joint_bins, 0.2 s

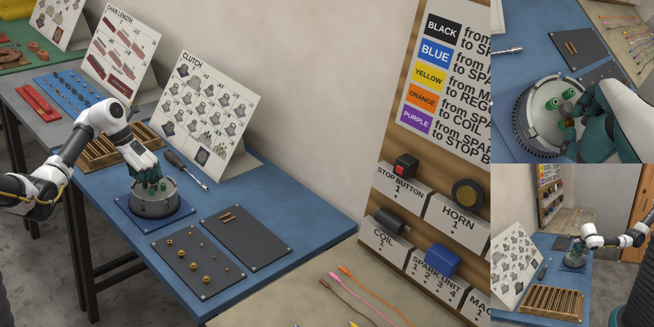R joints 37 -4 66 -38 -105 90, 537 -293 951, 1 7 -100, -11 -99 -7, 6, tips 17 32 107, 18 62 108, 7 43 74, -10 40 64, -22 40 58. Torso joints 432. Base. Camera -544 -845 1852, 80 20 -57, 28 -96 7

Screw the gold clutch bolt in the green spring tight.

116 129 151 133 145 80 12 129 130 128 128 127 128 128 128 128 128 128 129 128 128 128 128 128 128 128
